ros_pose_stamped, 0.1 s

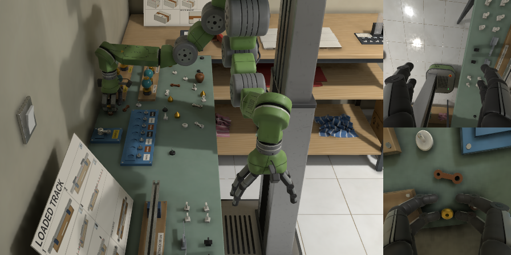R 568 -212 -2, 0 0 -100, 12 99 0, 29, tips 19 -23 131, 18 23 131, -18 22 131, -18 -21 130. L 54 565 209, 0 0 -100, 100 7 0, 126, tips 18 74 147, 18 -74 147, -18 -74 147, -18 74 147. Base. Camera 230 1458 1016, 1 -83 -56, -100 0 -1
right_pose: {position: {x: 0.5680, y: -0.2123, z: -0.0022}, orientation: {x: -0.061, y: -0.998, z: 0.000, w: 0.001}}
right_gripper: {position: 0.0292}
right_thumb: {thumb_x: 0.0189, thumb_y: -0.0226, thumb_z: 0.1308}
right_index: {index_x: 0.0184, index_y: 0.0226, index_z: 0.1306}
right_middle: {middle_x: -0.0184, middle_y: 0.0221, middle_z: 0.1305}
right_ring: {ring_x: -0.0184, ring_y: -0.0212, ring_z: 0.1305}
left_pose: {position: {x: 0.0541, y: 0.5654, z: 0.2095}, orientation: {x: 0.683, y: 0.730, z: 0.001, w: 0.001}}
left_gripper: {position: 0.1261}
left_thumb: {thumb_x: 0.0184, thumb_y: 0.0740, thumb_z: 0.1466}
left_index: {index_x: 0.0184, index_y: -0.0741, index_z: 0.1465}
left_middle: {middle_x: -0.0184, middle_y: -0.0741, middle_z: 0.1465}
left_ring: {ring_x: -0.0184, ring_y: 0.0741, ring_z: 0.1465}
base: {forward: 0.0000, left: 0.0000, turn_left: 0.000}

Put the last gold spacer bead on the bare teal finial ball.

right_pose: {position: {x: 0.5677, y: -0.2124, z: -0.0026}, orientation: {x: -0.061, y: -0.998, z: -0.001, w: 0.001}}
right_gripper: {position: 0.0229}
right_thumb: {thumb_x: 0.0189, thumb_y: -0.0185, thumb_z: 0.1308}
right_index: {index_x: 0.0184, index_y: 0.0171, index_z: 0.1306}
right_middle: {middle_x: -0.0184, middle_y: 0.0181, middle_z: 0.1305}
right_ring: {ring_x: -0.0184, ring_y: -0.0178, ring_z: 0.1305}
left_pose: {position: {x: 0.0542, y: 0.5653, z: 0.2095}, orientation: {x: 0.683, y: 0.730, z: 0.001, w: 0.001}}
base: {forward: 0.0002, left: 0.0000, turn_left: 0.000}
